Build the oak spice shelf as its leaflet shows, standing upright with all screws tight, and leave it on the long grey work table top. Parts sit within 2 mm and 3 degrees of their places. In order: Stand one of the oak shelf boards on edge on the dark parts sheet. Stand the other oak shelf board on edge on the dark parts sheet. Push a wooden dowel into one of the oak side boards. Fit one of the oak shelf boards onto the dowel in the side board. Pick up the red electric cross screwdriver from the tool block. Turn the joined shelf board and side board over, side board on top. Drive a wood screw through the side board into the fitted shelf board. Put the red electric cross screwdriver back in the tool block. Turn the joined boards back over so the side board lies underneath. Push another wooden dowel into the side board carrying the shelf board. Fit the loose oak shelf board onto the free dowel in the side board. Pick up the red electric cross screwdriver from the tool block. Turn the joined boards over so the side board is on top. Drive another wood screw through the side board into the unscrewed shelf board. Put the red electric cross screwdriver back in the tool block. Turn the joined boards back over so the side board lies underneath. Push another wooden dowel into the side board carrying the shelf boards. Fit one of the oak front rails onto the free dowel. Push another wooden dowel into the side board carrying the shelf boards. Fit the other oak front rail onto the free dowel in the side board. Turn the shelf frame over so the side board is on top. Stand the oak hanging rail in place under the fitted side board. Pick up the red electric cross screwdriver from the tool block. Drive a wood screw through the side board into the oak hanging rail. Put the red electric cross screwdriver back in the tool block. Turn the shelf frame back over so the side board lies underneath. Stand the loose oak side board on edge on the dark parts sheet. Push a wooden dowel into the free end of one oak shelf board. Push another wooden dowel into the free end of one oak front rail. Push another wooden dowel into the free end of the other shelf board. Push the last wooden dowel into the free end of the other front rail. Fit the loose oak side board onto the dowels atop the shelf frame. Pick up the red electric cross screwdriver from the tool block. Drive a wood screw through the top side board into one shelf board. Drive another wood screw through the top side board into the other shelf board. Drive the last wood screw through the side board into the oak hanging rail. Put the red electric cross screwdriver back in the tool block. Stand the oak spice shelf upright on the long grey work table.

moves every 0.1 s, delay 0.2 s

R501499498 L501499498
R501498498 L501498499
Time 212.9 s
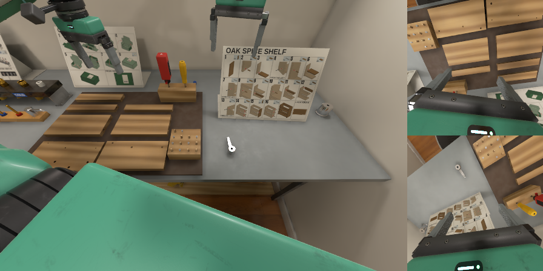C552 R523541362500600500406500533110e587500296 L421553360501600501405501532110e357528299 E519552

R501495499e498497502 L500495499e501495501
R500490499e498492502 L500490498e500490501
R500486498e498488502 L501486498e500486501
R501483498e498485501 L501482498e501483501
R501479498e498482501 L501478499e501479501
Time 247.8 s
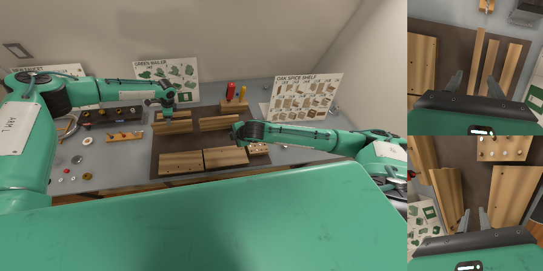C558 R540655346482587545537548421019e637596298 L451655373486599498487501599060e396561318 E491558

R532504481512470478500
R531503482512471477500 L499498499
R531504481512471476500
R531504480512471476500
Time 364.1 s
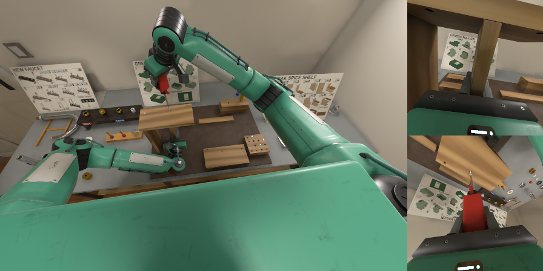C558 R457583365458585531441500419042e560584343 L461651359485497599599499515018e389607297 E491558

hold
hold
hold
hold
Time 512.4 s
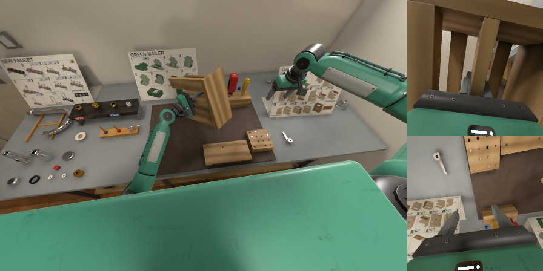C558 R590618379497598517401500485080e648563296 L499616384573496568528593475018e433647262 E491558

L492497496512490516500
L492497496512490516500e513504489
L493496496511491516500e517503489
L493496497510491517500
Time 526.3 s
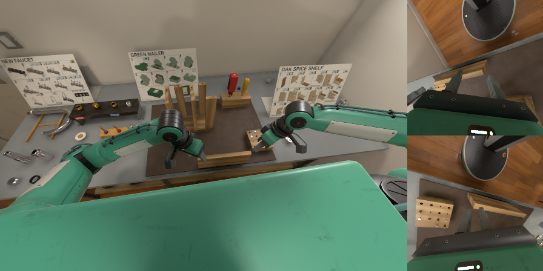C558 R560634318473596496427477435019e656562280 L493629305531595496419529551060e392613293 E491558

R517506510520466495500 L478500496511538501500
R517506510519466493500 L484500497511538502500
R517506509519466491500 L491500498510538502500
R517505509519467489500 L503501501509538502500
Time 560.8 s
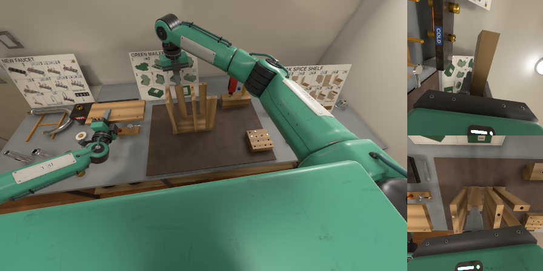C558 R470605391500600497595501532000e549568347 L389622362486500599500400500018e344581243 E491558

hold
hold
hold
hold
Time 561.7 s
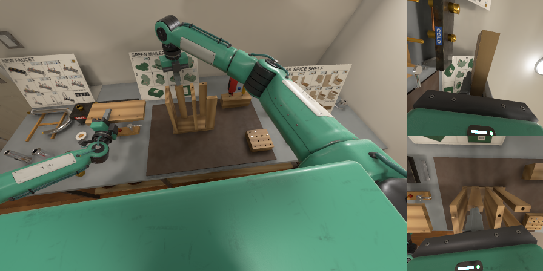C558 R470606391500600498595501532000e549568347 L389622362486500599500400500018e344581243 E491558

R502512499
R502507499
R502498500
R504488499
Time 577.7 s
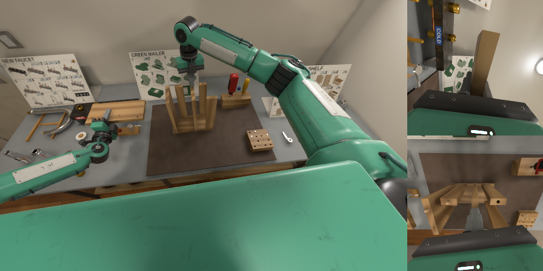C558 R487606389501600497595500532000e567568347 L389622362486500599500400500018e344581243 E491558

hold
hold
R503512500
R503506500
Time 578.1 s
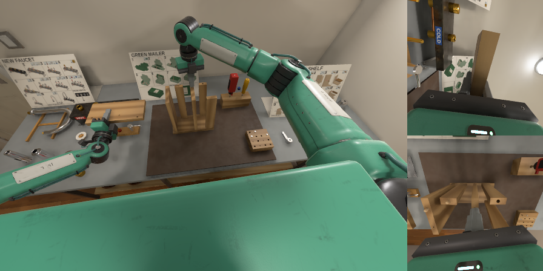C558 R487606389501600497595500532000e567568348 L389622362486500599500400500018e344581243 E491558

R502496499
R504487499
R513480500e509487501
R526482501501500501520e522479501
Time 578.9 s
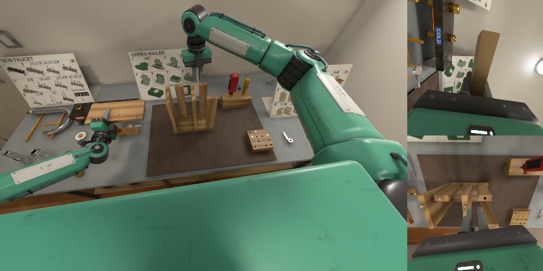C558 R497599389501600498595500531020e578562346 L389622361486500599500400500018e345581241 E491558

R549521471513503503500
R548521469513504503500
R548521469513503503500
R548522469513503503500
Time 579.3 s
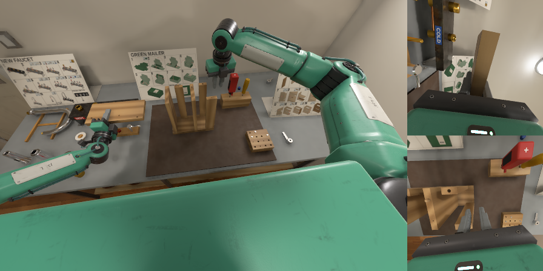C558 R519606383497599515596498527020e605567337 L389622361486500599500400500018e344581241 E491558

R548522469512503503500
R548522469512503503500
R547523469513503502500
R545525470513503502500
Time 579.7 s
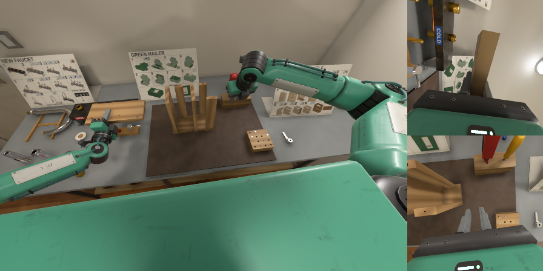C558 R540615371494594534597498522020e630571319 L389623361486500599500400500018e344581242 E491558

R540530472513503503500
R535537475513503504500
R529544477513503504500
R524547480512503504500
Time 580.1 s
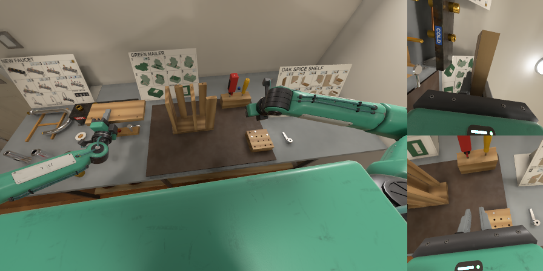C558 R558626359493585552598498517020e648571296 L389622361486500599500400500018e344581242 E491558

R515539486508501502500
R508528492504500501500
R503517497
R501510499
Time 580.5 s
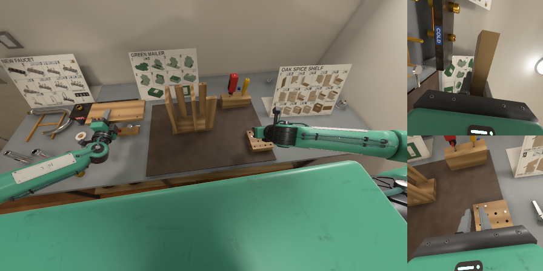C558 R568645351491575565599500514020e654572282 L389622361486500599500400500018e344581242 E491558

hold
hold
hold
hold
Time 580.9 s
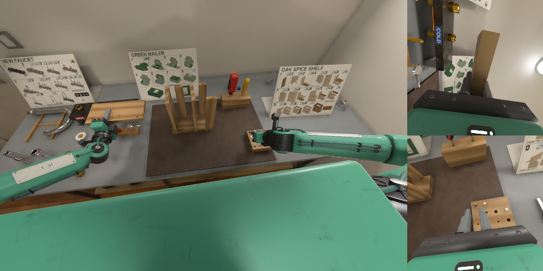C558 R569650350490574566599500514020e654574282 L389623361486500599500400501018e344581242 E491558

R500500499
R499500499
hold
hold
R500499499
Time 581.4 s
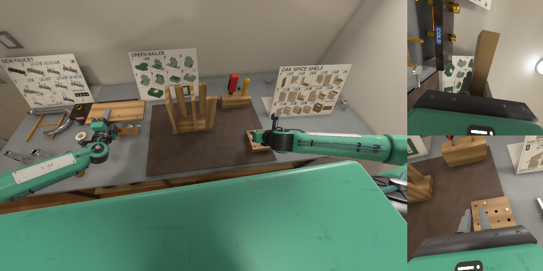C558 R569650350490574566599500514020e654574282 L389623361486500599500400501018e344581242 E491558

hold
R500500500
R500502503
R499504507
R498507512
R498510517e492507514
R498512517500501500500
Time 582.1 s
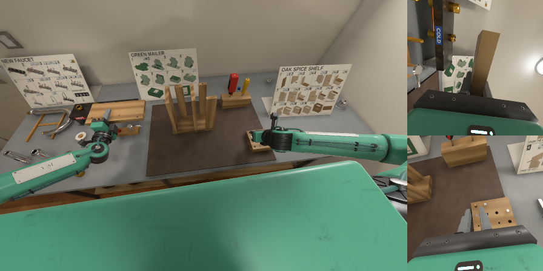C558 R569652352490574566599500514020e653575284 L389623361486500599500400501018e344581242 E491558

R498512514
R500512508
R500510503
R500508500
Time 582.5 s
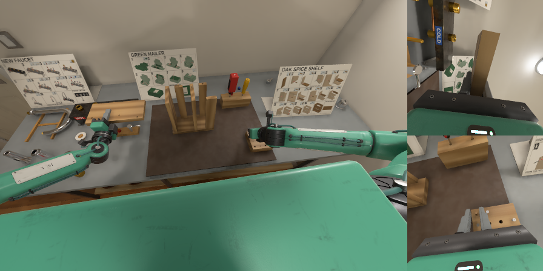C558 R568657359491574566599500513020e650578288 L389623361486501599500400501018e344581242 E491558

R500505499
R500503499
hold
hold
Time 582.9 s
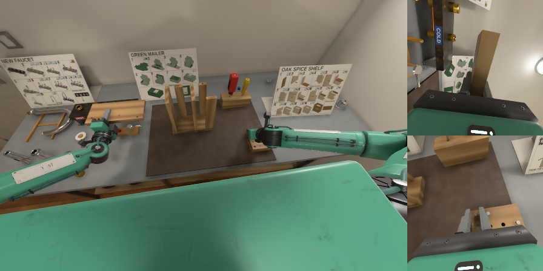C558 R567660360491574566599500513020e649580289 L389622361486500599500400500018e344581242 E491558

R501499498500500500480
hold
hold
hold
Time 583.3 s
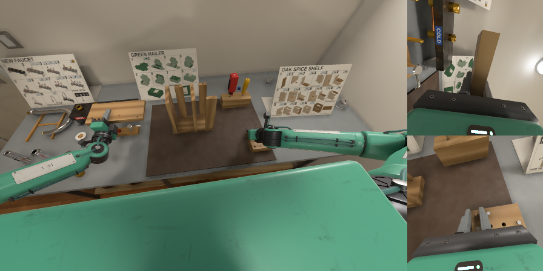C558 R567661360491574566599500513018e649581289 L389623361486500599500400501018e344581242 E491558

hold
hold
R500495499
R500490499
R501484499
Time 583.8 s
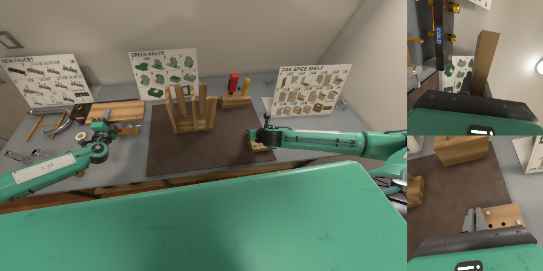C558 R567661360491574566599500513006e649580289 L389623361486500599500400501018e344581242 E491558

R500479499
R497476497500499500500
R492474494
R480468487500497500500
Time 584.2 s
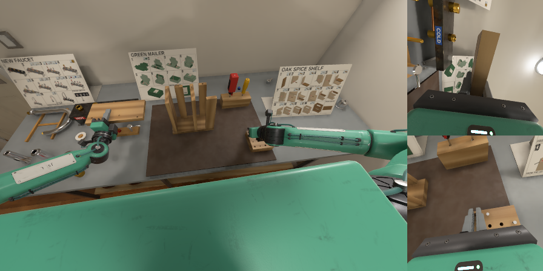C558 R567655360491574566599500513006e650578288 L389623361486500599500400500018e344581242 E491558

R469462482500495500500
R462460483500495500500
R460460490500495500500
R459460500500494500500
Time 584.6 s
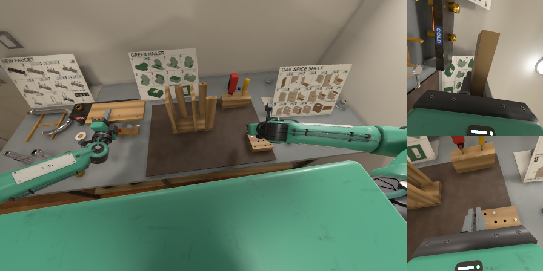C558 R559642356488575566598500518006e650576290 L389623361486500599500400500018e344581242 E491558

R458460507500494500500
R457460512500495500500e469500544
R458461514500495500500
R459462518501494500500
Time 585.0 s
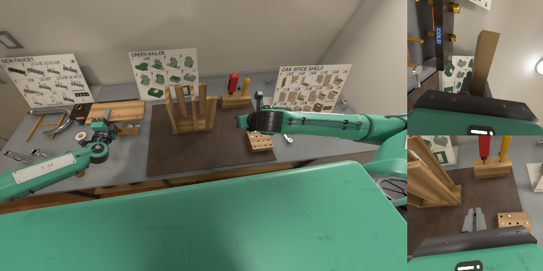C558 R542625355483575564597500525006e642578303 L389623361486500599500400501018e344581242 E491558

R461464522501494500500
R462467528501494501500
R464469533500495501500
R465470536500496500500
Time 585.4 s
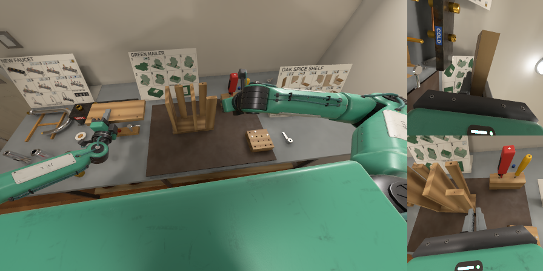C558 R524609363478575563594500533006e628576320 L389622361486500599500400500018e344581242 E491558

R468474536501497500500
R476487531
R485500525501499501500
R493506517
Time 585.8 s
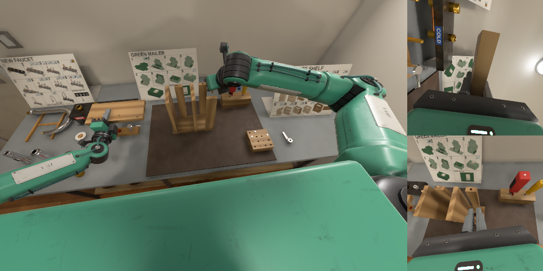C558 R509597378474575561592500539006e614571332 L389623361486501599500400501018e344581242 E491558

R497505510
R499502504
hold
hold
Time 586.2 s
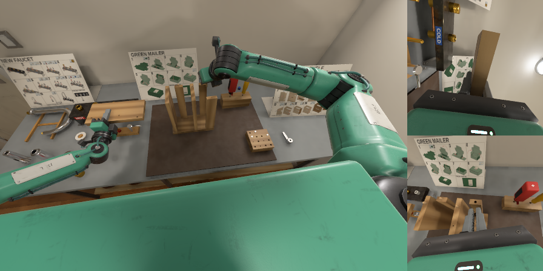C558 R503598386473574561592500540006e608572334 L389622361486500599500400501018e344581241 E491558

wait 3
R502499499
R503499499
hold
hold
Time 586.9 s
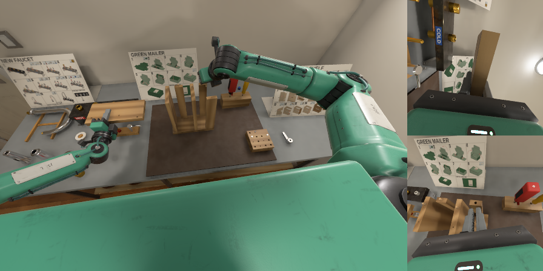C558 R503598387473574562592500540006e608572335 L389622361486500599500400501018e344581242 E491558

hold
R499500503
R497500507
R495500513
R494501517500500500500
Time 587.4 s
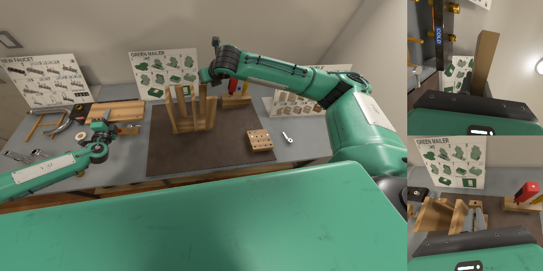C558 R503598387473574562592500540006e608572335 L389622361486500599500400500018e344581242 E491558

R493501517
R494502515500500500500
R497504509
R500506503
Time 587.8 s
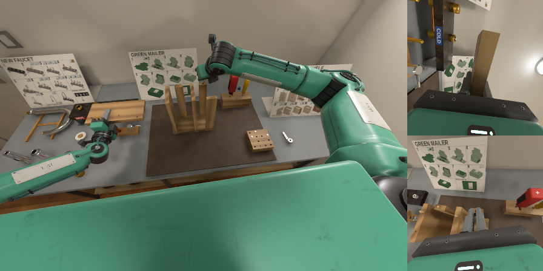C558 R500599394473574561592500540006e604572337 L389623361486501599500400501018e344581242 E491558

R501507499
R502507499
R502506499
R502505499
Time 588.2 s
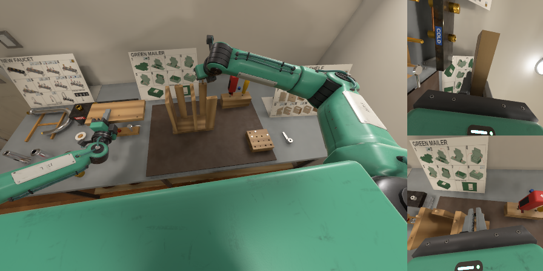C558 R499602397473574561592500540006e602573337 L389622361486500599500400500018e344581241 E491558

hold
hold
hold
hold
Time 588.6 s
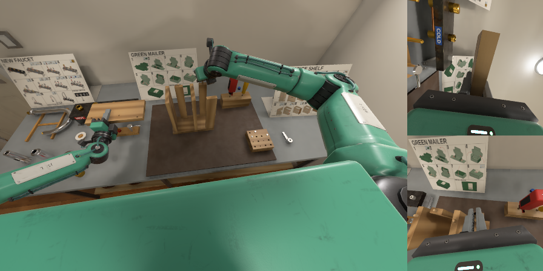C558 R499603397473574562592500540006e603574337 L389622361486500599500400500018e344581242 E491558

R501500500500500500510
R501500500500500500508
hold
hold
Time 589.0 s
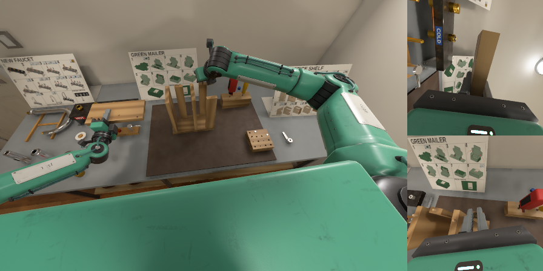C558 R499604397474574561592500540016e602574337 L389622361486500599500400500018e344581242 E491558

R501497498
R502494498
R502491498
R502488498497500499500
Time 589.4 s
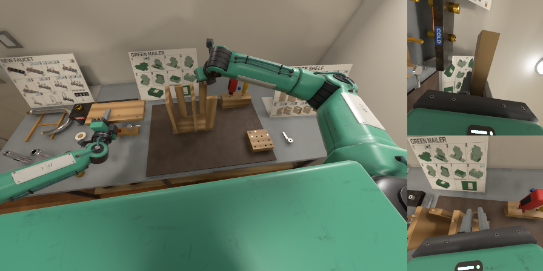C558 R499604397473574561592500540014e602574337 L389622361486500599500400500018e344581241 E491558

R502487499494501498500
R501491499485502494500
R501497498476503491500
R501499497471503489500
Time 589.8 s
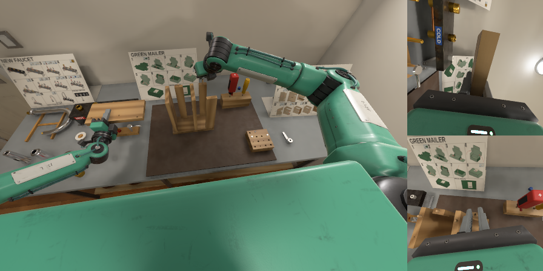C558 R500600397476579556592500539014e601571338 L389622361486500599500400500018e344581242 E491558

R502501496470503488486
R503500495471503489500
R503501495474503490500
R503505496482502493500
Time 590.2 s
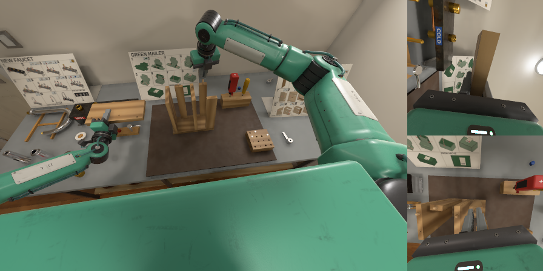C558 R500600396492598519594501534000e588564343 L389623361486501599500400501018e344581241 E491558

R502509497491501496500
R502510498
R502509498
R502512498
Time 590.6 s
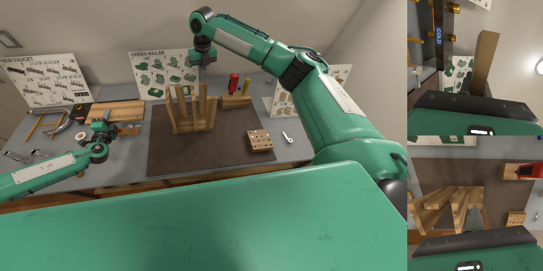C558 R500603395501600496595500532000e577563346 L389623361486501599500400501018e344581241 E491558

R502514499
R502515500
R502516499
R502517499
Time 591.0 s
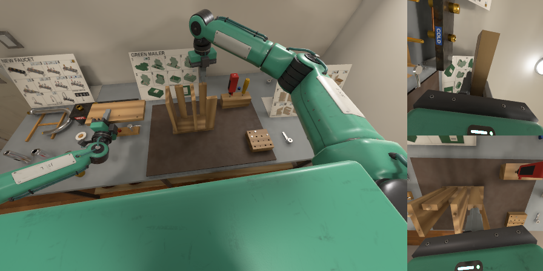C558 R500604396501600497595500532000e576564347 L389623361486500599500400500018e344581242 E491558

R502518499
R502519499
R502520499
hold
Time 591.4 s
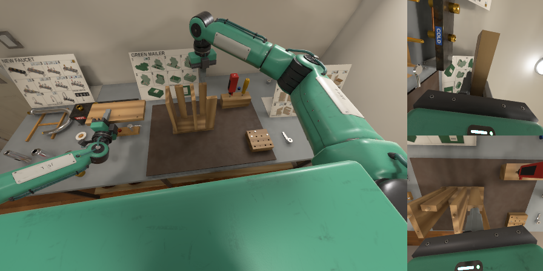C558 R500605396501600497595500532000e576565347 L389623361486500599500400500018e344581243 E491558

R502519499
R502519499
hold
hold
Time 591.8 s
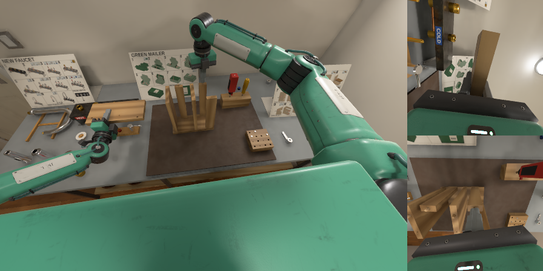C558 R500606396501600498595500532000e576565347 L389622362486500599500400500018e344581243 E491558

hold
hold
R502513499
R503507499
